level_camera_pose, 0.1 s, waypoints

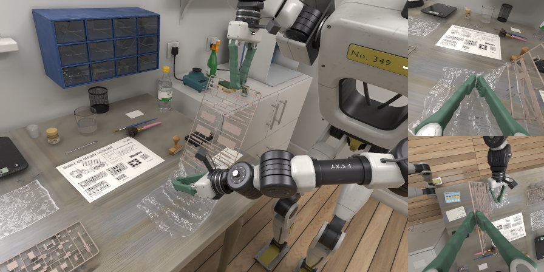R 129 280 705, 0 97 -23, -72 -16 -68, 0. L -8 566 584, -65 59 48, 60 -1 80, 1. Camera 630, 7 55 83, 99 -12 0
R532570426500597477428484432000 L498641396435559548560499580001

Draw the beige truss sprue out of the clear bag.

R529568424497596473429479433000 L498641396435559548559499580000
